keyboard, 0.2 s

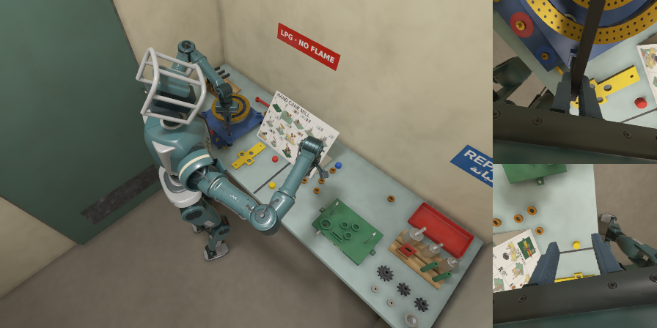R 216 980 589, 0 100 0, -69 0 -72, 46. L -121 1128 1047, 0 100 0, 100 0 -5, 12. Base. Camera 2153, -1 83 56, 100 2 0

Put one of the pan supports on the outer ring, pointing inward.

L> a1 f5 w1 x12
